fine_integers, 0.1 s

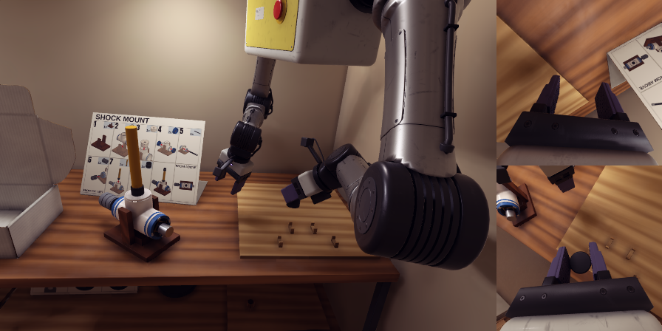R -4 -51 184, -33 65 -69, 92 38 -9, 33. L -118 150 129, -18 28 -94, -50 80 33, 60. Base. Camera -355 -631 539, 33 86 -39, 94 -34 6
-394,-5118,18387,-13545,-19556,-4811,3300,-11756,14964,12913,8301,-28881,-4972,6023,0,0,0

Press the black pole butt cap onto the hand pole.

-6350,-5229,21607,-11944,-20262,-3961,29,-11759,14969,12917,8301,-28887,-4979,6023,-10,3,-1
